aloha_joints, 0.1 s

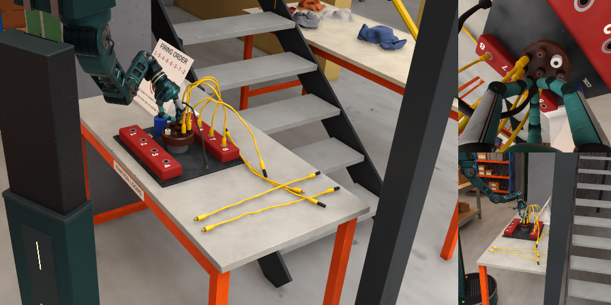R joints -20 36 62 -55 -109 -66, 582 45 1006, 24 -26 -94, 22 95 -20, 10, tips 0 -13 151, 11 7 151, -12 7 151. Torso joints 827. Base. Camera -1005 -1016 1952, 77 40 -50, 49 -87 6
[-0.355, 0.628, 1.081, -0.954, -1.897, -1.145, 0.07, 0.000, -0.013, 0.151, 0.011, 0.007, 0.151, -0.012, 0.007, 0.151, 0.827, 0.000, 0.000, 0.000]

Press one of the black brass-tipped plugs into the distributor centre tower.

[-0.343, 0.634, 1.047, -0.929, -1.876, -1.140, 0.11, 0.000, 0.010, 0.136, -0.017, -0.010, 0.128, 0.018, -0.011, 0.127, 0.827, 0.000, 0.000, 0.000]
